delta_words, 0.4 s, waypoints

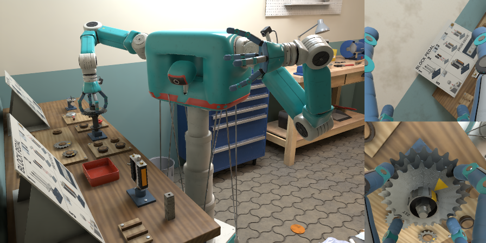R -418 392 1312, 0 100 0, 51 1 -86, 90, tips 0 -54 123, 51 0 123, 0 49 123, -52 0 123. L 126 111 771, -100 7 -2, -2 5 100, 126, tips 0 73 123, 73 0 123, 0 -73 123, -73 0 123. Base. Camera 1397, -1 34 94, 100 2 0

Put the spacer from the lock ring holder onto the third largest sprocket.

R right 0 open 8t500498500i505500500m500506500r497500500 L right 0 B500500500
